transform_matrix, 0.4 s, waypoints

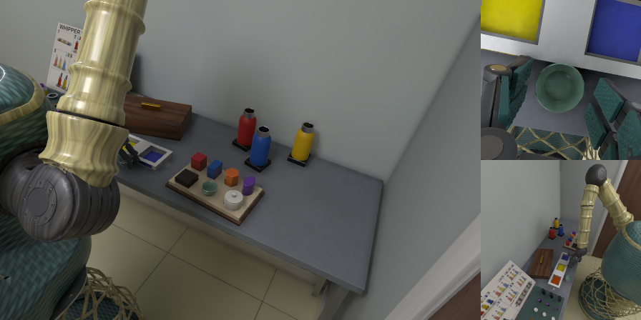R 443 75 40, 28 1 -96, -3 -100 -2, 68. Base. Camera -137 -627 765, 71 32 -63, 48 -87 10
matrix: 0.959 -0.034 0.283 0.443 -0.038 -0.999 0.012 0.075 0.282 -0.022 -0.959 0.040; gripper: 0.068
base: 0.000 0.000 0.000

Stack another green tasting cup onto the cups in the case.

matrix: 0.959 -0.034 0.283 0.444 -0.038 -0.999 0.011 0.075 0.282 -0.022 -0.959 0.039; gripper: 0.041
